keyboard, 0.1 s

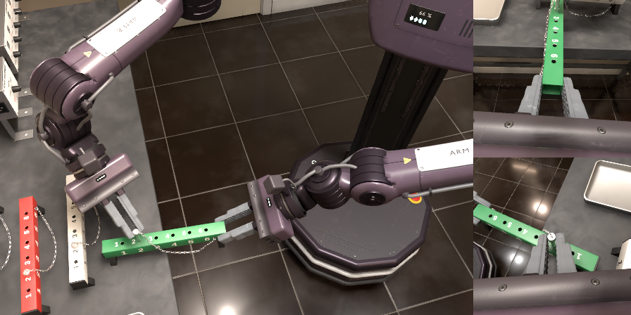R -175 706 344, 48 69 -54, -76 2 -65, 10. L -18 751 364, -85 50 -16, -18 0 98, 24. Camera 1639, 1 82 57, 100 -1 0

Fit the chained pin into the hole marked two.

R> f4 x10 L> x24
